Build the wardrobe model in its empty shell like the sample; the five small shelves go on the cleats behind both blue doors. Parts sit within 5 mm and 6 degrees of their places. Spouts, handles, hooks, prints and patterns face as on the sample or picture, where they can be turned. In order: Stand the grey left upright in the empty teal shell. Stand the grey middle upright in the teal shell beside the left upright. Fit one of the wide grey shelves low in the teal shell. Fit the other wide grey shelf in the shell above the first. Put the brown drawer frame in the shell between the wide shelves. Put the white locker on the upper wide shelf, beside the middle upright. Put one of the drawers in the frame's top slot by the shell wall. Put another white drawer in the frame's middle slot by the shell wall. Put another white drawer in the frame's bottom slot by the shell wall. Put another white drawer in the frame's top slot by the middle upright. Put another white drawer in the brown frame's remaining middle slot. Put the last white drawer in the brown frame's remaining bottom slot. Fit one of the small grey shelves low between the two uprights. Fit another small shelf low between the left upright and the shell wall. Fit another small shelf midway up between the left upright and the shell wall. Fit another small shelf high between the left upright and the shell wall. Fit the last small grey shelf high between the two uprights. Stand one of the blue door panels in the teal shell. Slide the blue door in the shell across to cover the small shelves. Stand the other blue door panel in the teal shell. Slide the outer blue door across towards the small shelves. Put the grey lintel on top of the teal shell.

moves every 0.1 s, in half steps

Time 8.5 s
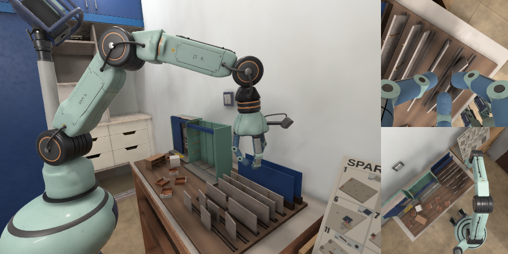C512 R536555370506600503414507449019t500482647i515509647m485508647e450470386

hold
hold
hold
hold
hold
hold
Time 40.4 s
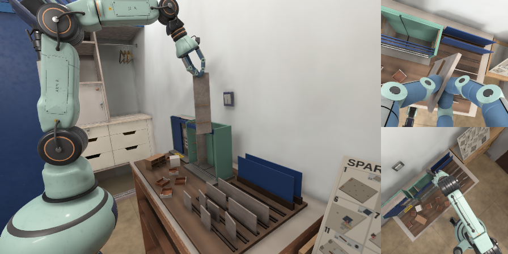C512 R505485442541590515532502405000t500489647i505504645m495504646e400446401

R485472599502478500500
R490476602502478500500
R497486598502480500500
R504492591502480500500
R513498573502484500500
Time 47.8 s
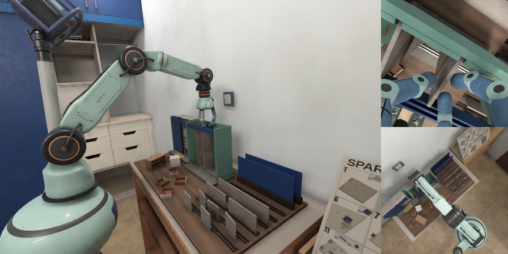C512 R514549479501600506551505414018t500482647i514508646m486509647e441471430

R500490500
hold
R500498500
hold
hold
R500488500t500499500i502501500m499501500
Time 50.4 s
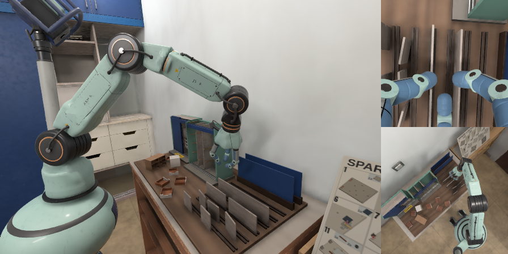C512 R523571403487593535599509513022t500481647i517510647m484509646e455475391

R540562423513452493500
R533564428513454493500
R522562438511458494500
R510556459507472496500
R504544481504486497500
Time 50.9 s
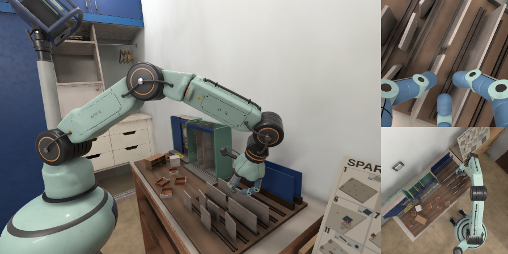C512 R531587386477589539587501549022t500481647i517510647m484509646e468496380

R501524494
R500508498
hold
hold
R498512500
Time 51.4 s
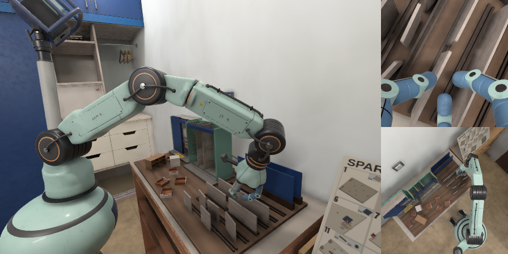C512 R531591385478590538586500551022t500481647i517510647m484509646e469497379

R498524500
R498530500
R500528500
R500526500
R500524500
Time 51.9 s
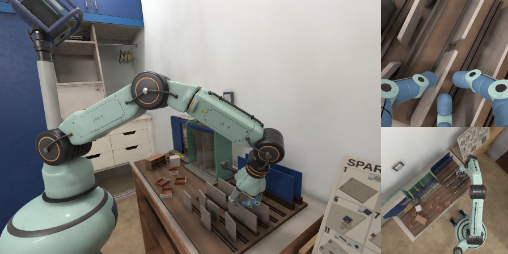C512 R531598385478590538586500551022t500481647i517510647m484509646e471501379

R500520500
R500514500
R500508500
hold
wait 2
R498500498t500505500i495497500m504498500
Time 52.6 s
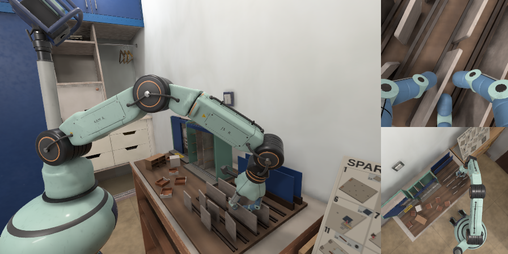C512 R531601385478590538586500551022t500481647i517510647m484509646e471503379

hold
Rt500505500i495497500m504498500
Rt500505500i495497500m504498500
Rt500505500i495497500m504498500
Rt500505500i495497499m504497500
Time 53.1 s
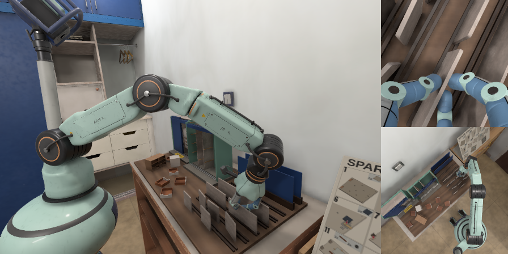C512 R530601385478590538586500551009t500488647i511506648m489507647e471502379

Rt500500499i500499499m504497500
Rt500505497i494495496m504497497
R500500500t500514492i484489489m514491490
R498492500t500523487i475485481m522486482
R498480500t500525485i475484480m523485481
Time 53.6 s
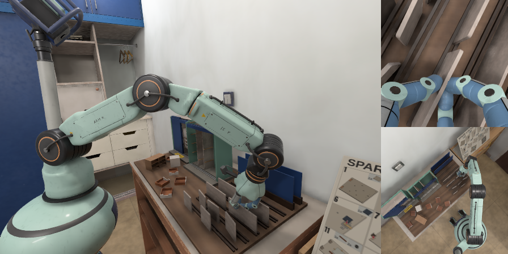C512 R530600385478590538586500551001t500490646i505505645m494505645e471502379

R500458500t500524485i477484481m523485481
R500436500i476483479
R498418500498498500500
R492414502494494499500
R480432510485484495500
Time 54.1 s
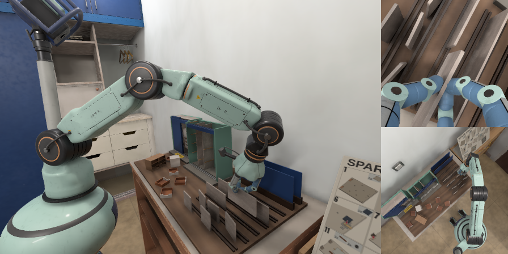C512 R529583385477591536585500553000t500490646i504505645m494505645e466492381

R467458519476470493500
R456480525469460488500
R451492528465456487500
R449498531461454487500
R451500532460452486500
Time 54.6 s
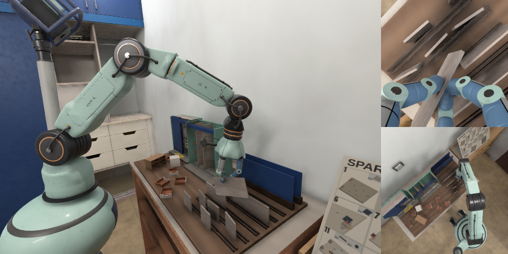C512 R518578391481598501562511577000t500490646i504505645m494505645e454474395

R456502533460454486500
R456504533460454486500
R456506535460452486500
R458506537460452486500
R460508537460454486500
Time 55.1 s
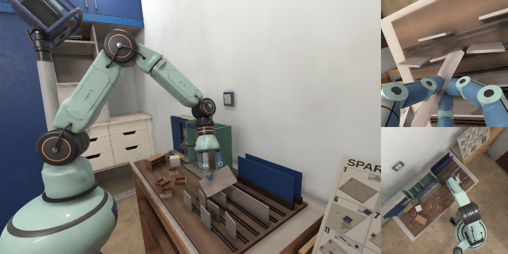C512 R506579398504592461528536589000t500490646i504505645m494505645e441464409

R462512536460454486500
R464512536462454485500
R467512537463454487500
R469512539461454487500
R471514538460454486500
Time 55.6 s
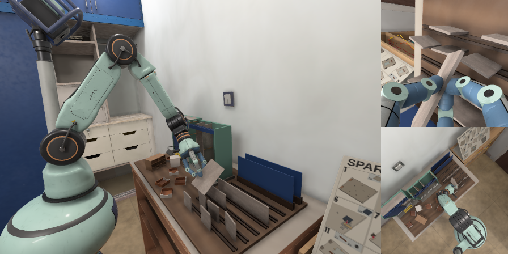C512 R498582407537571440498566575000t500490646i504505645m494505645e435464423

R473516540462454485500
R476516542462452485500
R478516543462452483500
R478516543462452483500
R480516543460454486500
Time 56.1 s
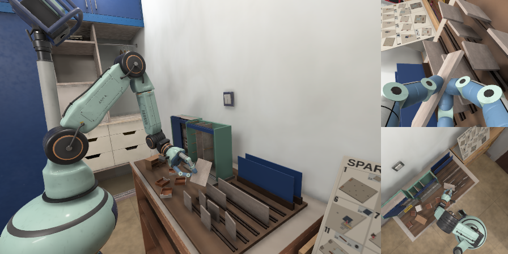C512 R493585419572541444482589542000t500490646i504505645m494505645e436474442

R484516542460454486500
R486516544462454485500
R489516545462452485500
R491514545462452485500
R493514544462454485500
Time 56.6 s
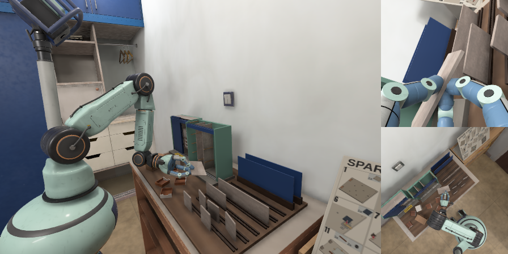C512 R490588432595514471485599500000t500490646i504505645m494505645e439494458

R495514548462454483500
R501512547464456485500
R513510542471464487500
R528508537482476491500
R535508532489486496500
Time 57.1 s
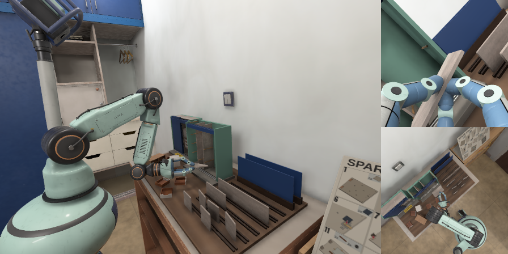C512 R492590445600499504502595470000t500490646i504505645m494505645e447508460

R533506520
R520504510
hold
hold
hold
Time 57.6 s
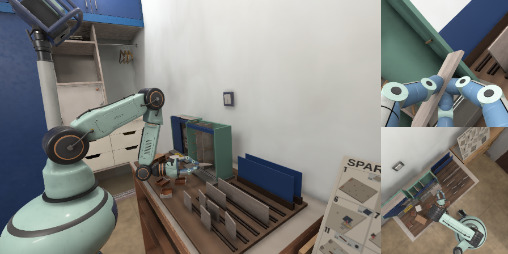C512 R497591448600498506503595468000t500490646i504505645m494505645e449508458

R509498504
R520498508500502502500
R527498511
R530500516
R530500518
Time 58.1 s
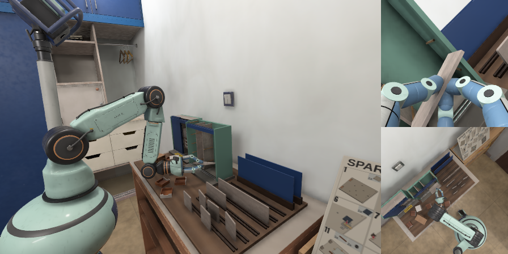C512 R503591451600499505502595468000t500490646i504505645m494505645e450506456

R530500518
R530504518505500503500
R532506518509500506500
R532510516516500511500
R530516516523500514500
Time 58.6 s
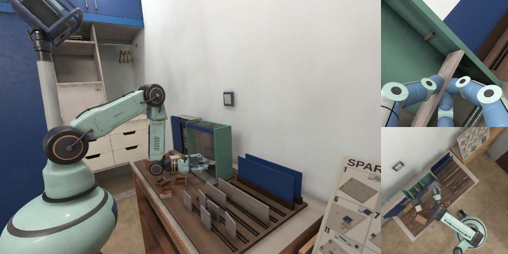C512 R511593456600504505497597477000t500490646i504505645m494505645e451505454

R530518516526500515500
R529516514521500514500
R522510510514498509500
R514506507507498505500
R507504505
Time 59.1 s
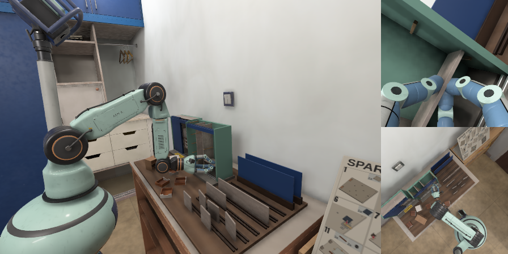C512 R517597459599512507489599491000t500490646i504505645m494505645e452503451

hold
R500500500
hold
Rt500517490i481487485m518488486
Rt500506497i493495496m507496496
Rt500499500i501500500m499500500
Rt500497500i503502500m497502500
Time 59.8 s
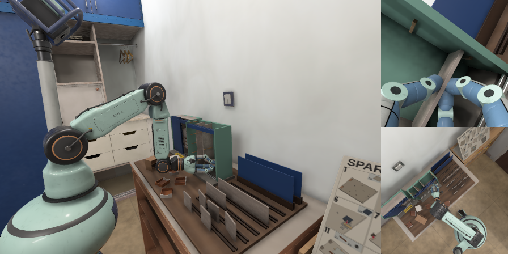C512 R517597459599512507489599491002t500489647i505506646m493506645e452503451

Rt500496500i504502500m496502500
Rt500493499i508503500m494502500
Ri508503501m494502501
Rt500497500i507502501
Rm497501501
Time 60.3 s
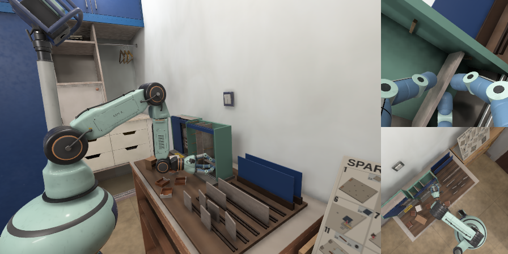C512 R517597459599512507489599491018t500481646i514509646m486509646e452503451

R500506500
R500512500m498500501
R500514500
R500512500
R500508500
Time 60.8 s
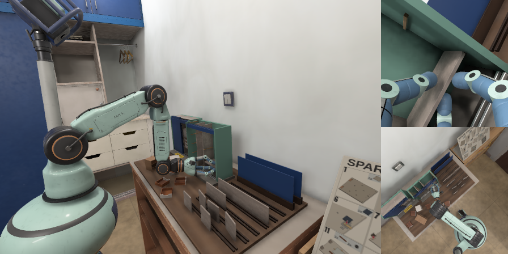C512 R517599459599512507489599491020t500482647i516510646m484509647e453506452

hold
hold
hold
R493500495t500499500i501500500m499501500
R484500491
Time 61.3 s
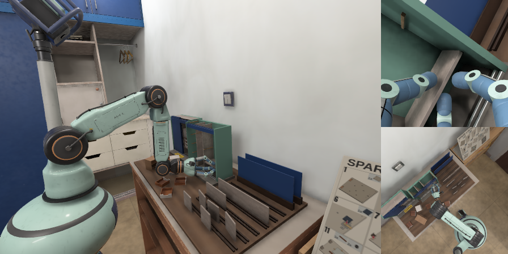C512 R516600459599512507489599491021t500481647i516510646m484509647e453506452

R474500485
R467500478500502500500
R458498474502504502500
R455498470507508503500
R467494470514520507500
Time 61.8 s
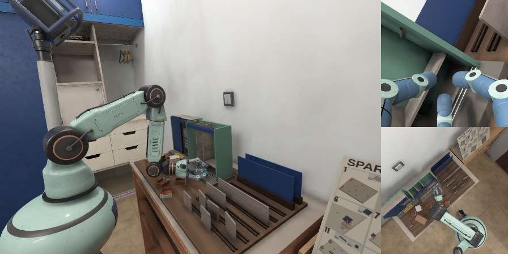C512 R506600452599514503486599495022t500481647i516510646m483510647e451505454

R486490472523532514500
R499486476530540518500
R507484474533544520500
R509482474533546520500
R509482474535548520500
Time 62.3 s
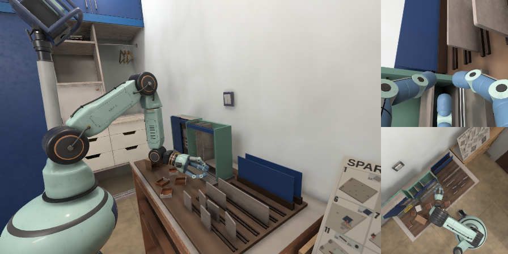C512 R506596444590533472475592531022t500481647i517510646m483510647e443491452

R509480474535546520500
R511480471533546522500
R512480469533546522500
R512478469535546520500
R512478469535546520500
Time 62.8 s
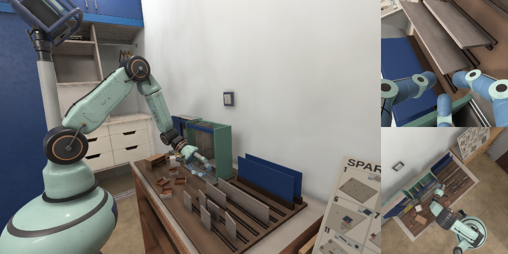C512 R508592435565560454482572567022t500481647i517510646m483510647e440477441

R512478467535548522500
R512480467535546522500
R512482469533546520500
R510482469533546520500
R510482469535546522500
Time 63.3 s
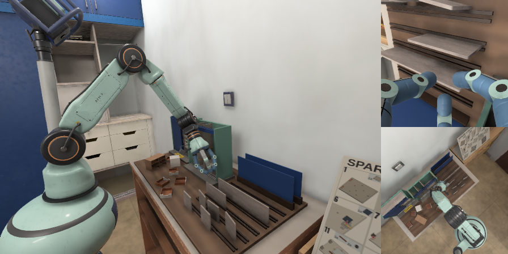C512 R510587427531585456506544590022t500481647i517510646m483510647e441470428

R510484469535546522500
R509488472535546520500
R509490472535546520500
R509490472535546522500
R507492474535546522500
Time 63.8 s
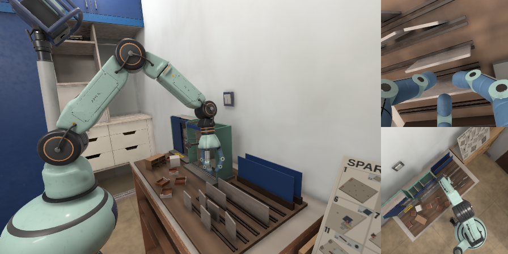C512 R512584420499598480539518590022t500481647i517510646m483510647e446469415

R507494476535546520500
R506498480535546520500
R505502483535546522500
R505504485535546522500
R503508485535546520500
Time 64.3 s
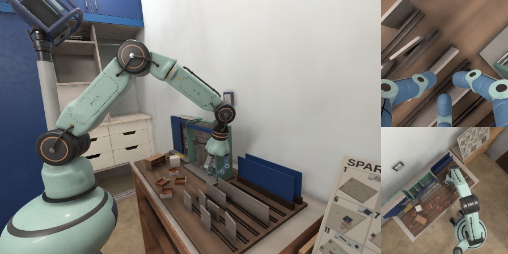C512 R513584416480596517573503569022t500481647i517510646m483510647e454474403

R502514487532542518500
R500522492526534515500
R501530496516522511500
R500532500509510504500
R500520500
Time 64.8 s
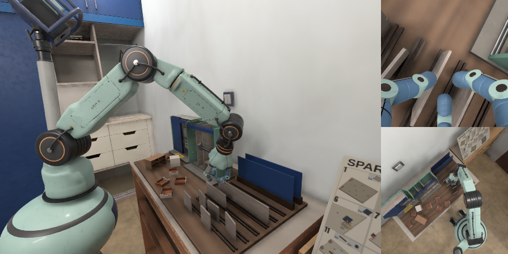C512 R513590415477590538586500551022t500481647i517510646m483510647e460480396

hold
hold
R498512502500502500500
R496524503
R496530503
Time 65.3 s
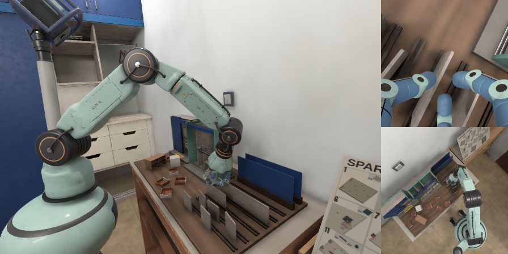C512 R513594416477590538586500551022t500481647i517510646m483510647e461482395

R498528500
R498526500
R500522500
R500518500
R500516500
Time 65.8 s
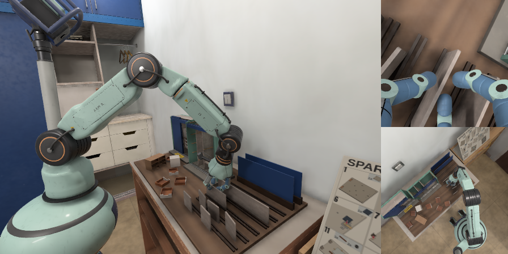C512 R512600416477590538586500551022t500481647i517510646m483510647e463485395

R500510500
hold
hold
Rt500505500i496498500m504497500
R498500498
Rt500505500i496498500m504497500
